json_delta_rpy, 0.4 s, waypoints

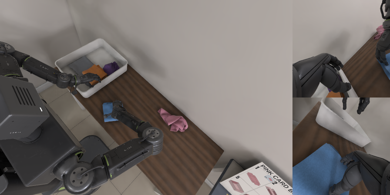R 411 43 826, 0 -2 -100, 55 83 -1, 71, tips 12 -3 104, 18 81 106, 3 81 105, -11 81 102, -23 80 90. L 406 231 947, 40 -15 -91, -88 21 -42, 46, tips 13 -10 105, 18 -68 105, 3 -69 105, -11 -69 102, -24 -71 92. Base. Camera 188 -304 1828, 40 24 -89, 70 -70 13

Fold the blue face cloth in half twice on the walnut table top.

{"right": {"position": {"x": -15.5, "y": 9.9, "z": 0.0}, "rotation": {"roll": 0.1, "pitch": 0.4, "yaw": 13.6}, "grip": 0.81, "thumb": {"thumb_x": 1.1, "thumb_y": 6.3, "thumb_z": 0.8}, "index": {"index_x": 0.0, "index_y": -0.3, "index_z": -0.8}, "middle": {"middle_x": 0.0, "middle_y": -2.0, "middle_z": 0.0}, "ring": {"ring_x": 0.0, "ring_y": -5.0, "ring_z": 0.0}, "little": {"little_x": 0.0, "little_y": -2.0, "little_z": 1.0}}, "left": {"position": {"x": -0.9, "y": 0.2, "z": 0.0}, "rotation": {"roll": 0.2, "pitch": 0.4, "yaw": 0.1}, "thumb": {"thumb_x": -0.7, "thumb_y": -1.1, "thumb_z": 0.0}, "index": {"index_x": 0.0, "index_y": -0.2, "index_z": 0.0}, "middle": {"middle_x": 0.1, "middle_y": 1.0, "middle_z": 0.0}, "ring": {"ring_x": 0.0, "ring_y": 0.2, "ring_z": 0.0}, "little": {"little_x": 0.1, "little_y": 0.0, "little_z": 0.0}}, "base": {"forward": 0.0, "left": -0.1, "turn_left": 0.0}}
